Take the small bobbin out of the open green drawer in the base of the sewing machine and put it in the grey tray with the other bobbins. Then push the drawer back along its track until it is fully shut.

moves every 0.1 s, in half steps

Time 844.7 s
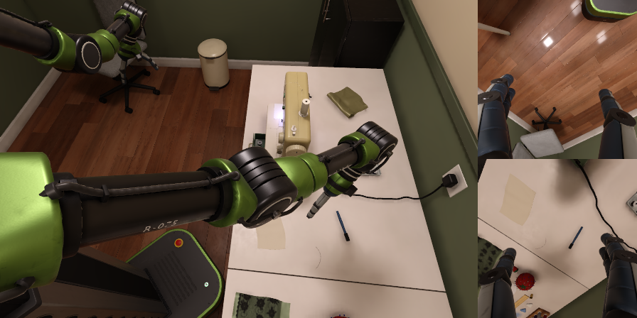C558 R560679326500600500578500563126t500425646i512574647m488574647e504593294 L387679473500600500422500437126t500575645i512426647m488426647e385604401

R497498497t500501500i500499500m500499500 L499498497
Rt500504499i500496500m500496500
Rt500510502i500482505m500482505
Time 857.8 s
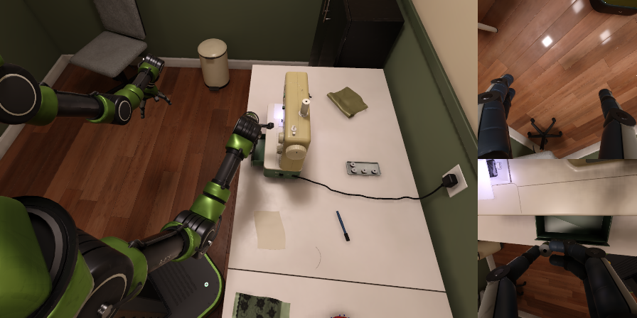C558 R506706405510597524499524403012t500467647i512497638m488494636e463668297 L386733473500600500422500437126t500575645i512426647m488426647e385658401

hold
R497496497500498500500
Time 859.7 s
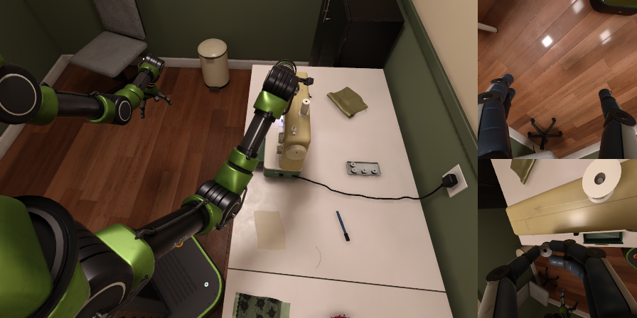C558 R535653414512590543479544413012t500467646i512497638m488494636e481652312 L387733473500600500422500437126t500575645i512426647m488426647e385658401

R615426480502518507500
R617432475502518507500
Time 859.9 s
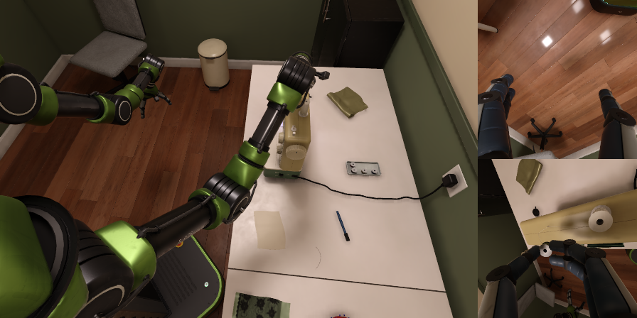C558 R545646413513590542474544414012t500467646i512497638m488494636e487647314 L387733473500600500422500437126t500575645i512426647m488426647e385658401

R619440467499520508500
R621446461499520510500
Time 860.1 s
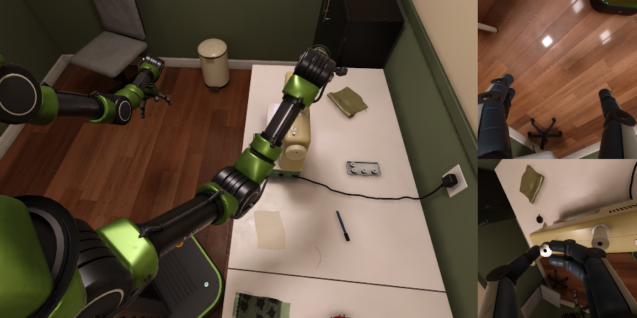C558 R556641410513590542468544416012t500467646i512497638m488494636e494641315 L387733473500600500422500437126t500575645i512426647m488426647e385658401

R621450455498520512500
R621454449497520514500
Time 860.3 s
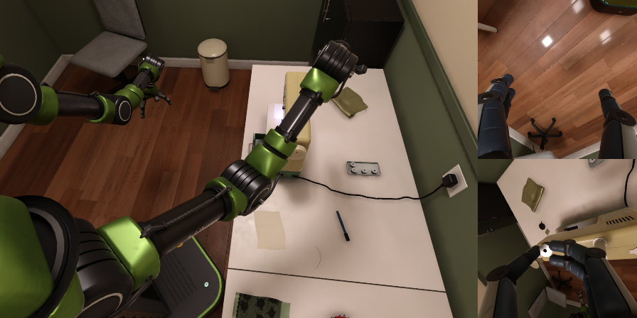C558 R566637407512591540461542418012t500467646i512497638m488494636e500634315 L387733473500600500422500437126t500575645i512426647m488426647e385658401

R619458442495520513500
R619462437495520515500
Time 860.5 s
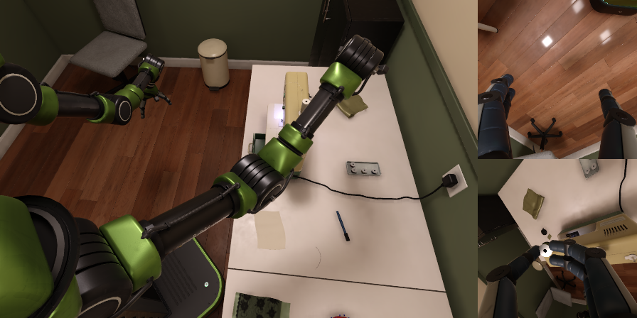C558 R577633402510592538454539420012t500467646i512497638m488494636e506627314 L387733473500600500422500437126t500575645i512426647m488426647e385658401

R615464432494520517500
R611464424494520517500
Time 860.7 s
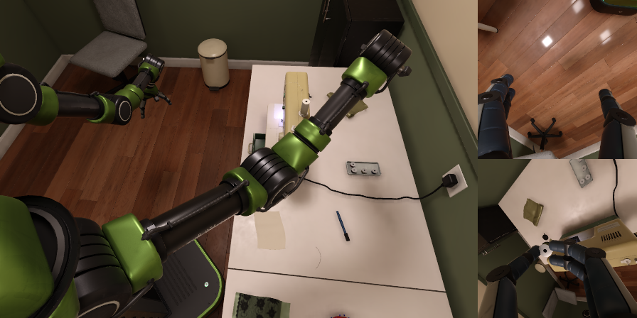C558 R587630397507593536448534422012t500467646i512497638m488494636e512619313 L387733473500600500422500437126t500575645i512426647m488426647e385658401

R602466419494518517500
R590466417494518517500
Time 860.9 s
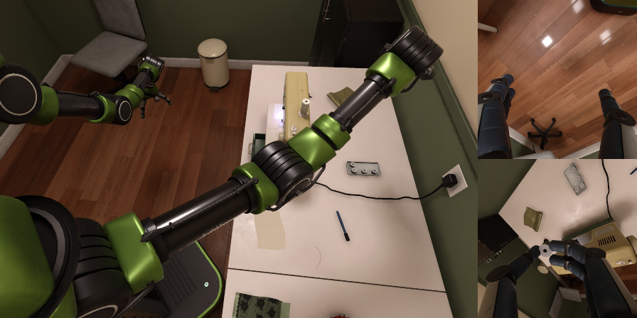C558 R597627390504594534442530424012t500467646i512497638m488494636e518611310 L387733473500600500422500437126t500575645i512426647m488426647e385658401

R569472429497514516500
R547478444498512512500
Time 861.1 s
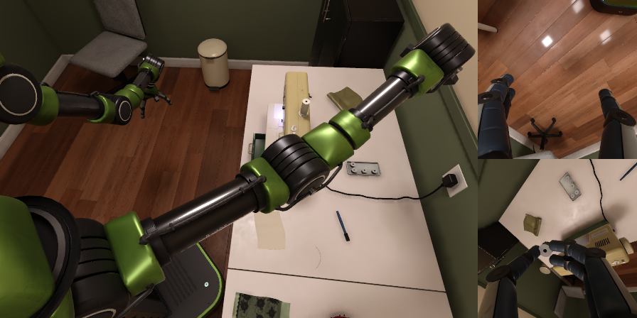C558 R604625384501595532437525427012t500467646i512497638m488494636e522602308 L387733473500600500422500437126t500575645i512426647m488426647e385658401

R524486466
hold
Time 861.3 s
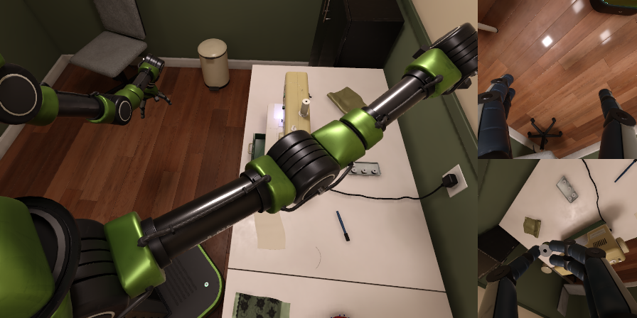C558 R607623380499595532434523429012t500467646i512497638m488494636e524598306 L387733473500600500422500437126t500575645i512426647m488426647e385658401

hold
hold
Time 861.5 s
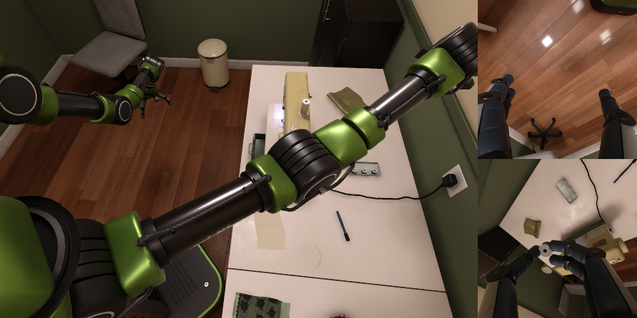C558 R607623380499595532434523429012t500467646i512497638m488494636e524597306 L387733473500600500422500437126t500575645i512426647m488426647e385658401

hold
R498502495 L499502497
R498510495e501500503 L499508497e501508503
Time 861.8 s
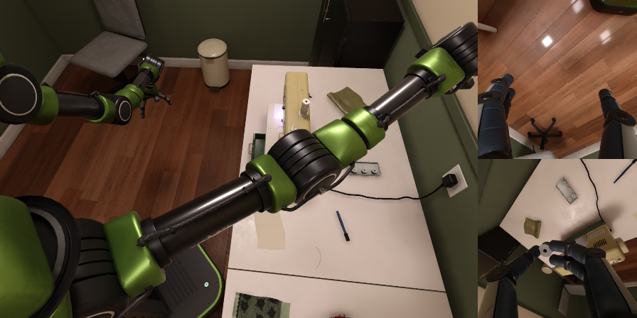C558 R607623380499595532434523429012t500467646i512497638m488494636e524598306 L387733473500600500422500437126t500575645i512426647m488426647e385658401

R497518497e501508503 L499516497e501518503
R497528497e501518503 L499526497e501528503
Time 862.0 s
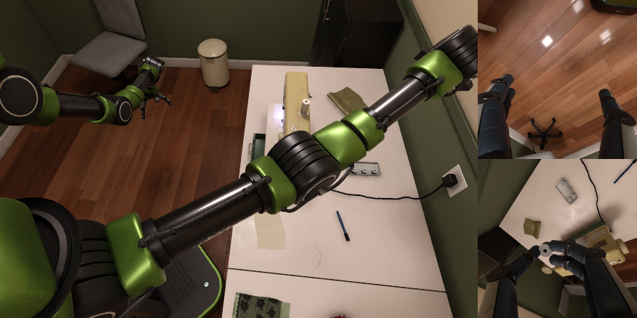C558 R607625380499595532434523429012t500467646i512497638m488494636e524599306 L386735473500600500422500437126t500575645i512426647m488426647e385659401

R497534497500500500500e501526503 L501534498e503534503
R497542497e501536503 L501542498e503542503
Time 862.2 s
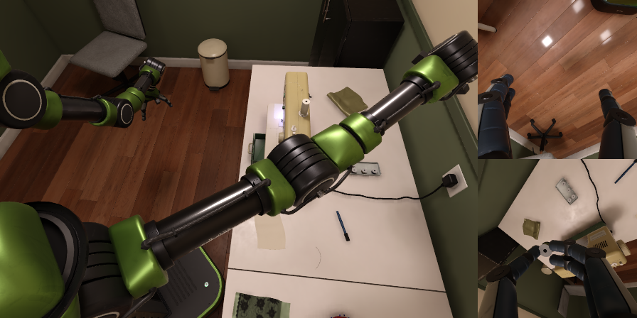C558 R607628380499595532434523429012t500467646i512497638m488494636e524602306 L386738473500600500422500437126t500575645i512426647m488426647e385662401

R498550495e500542500 L501550498e502548505
R498558495e500550500 L499556497e502548505
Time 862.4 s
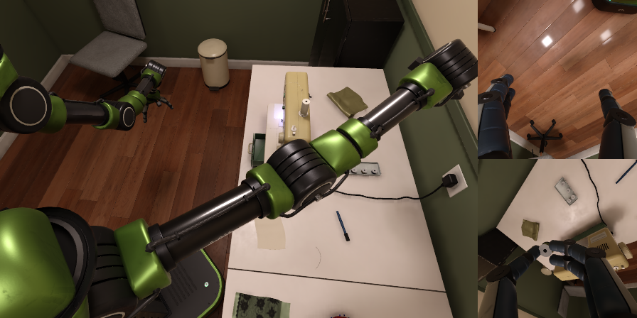C558 R607632380499595532434523429012t500467646i512497638m488494636e524606306 L387742473500600500422500437126t500575645i512426647m488426647e385667401

R498562495e500552500 L499562497e502546507
R497558497e499548502 L499556497e502546505
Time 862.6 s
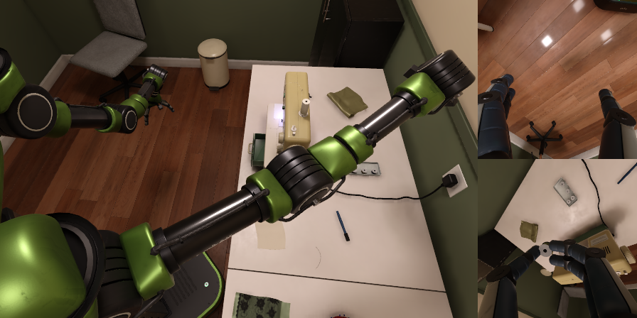C558 R607638380499595532434523429012t500467646i512497638m488494636e524611306 L387748473500600500422500437126t500575645i512426647m488426647e385671401

R497552497e499544502 L499552497e502548505
R497552497e499544502 L499550497e502548505
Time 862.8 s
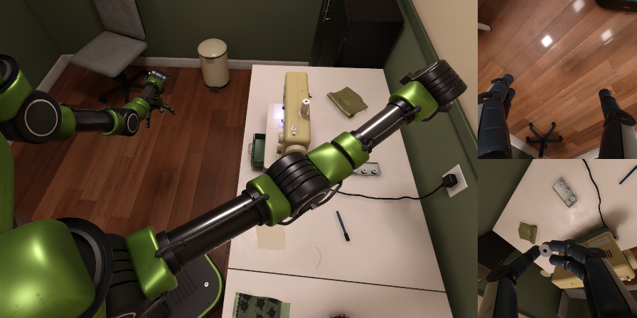C558 R607643380499595532434523429012t500467646i512497638m488494636e524616306 L386753473500600500422500437126t500575645i512426647m488426647e385676401

R497548497e501542503 L499548497e501548503
R497550497e500544500 L501548498e503548503
